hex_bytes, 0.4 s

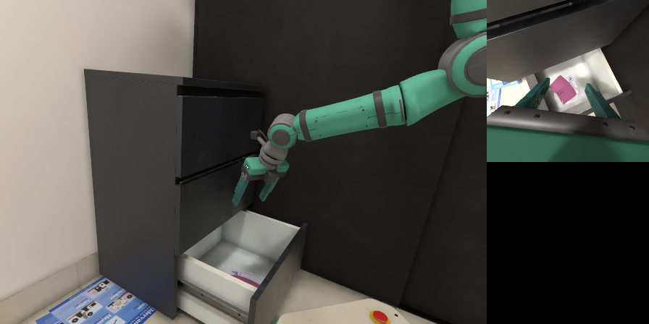R 51 340 770, -23 89 40, 87 0 50, 91. Camera 746, 2 27 96, 100 -9 0

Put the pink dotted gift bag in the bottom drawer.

7FE7F17EB80F7F87E149E
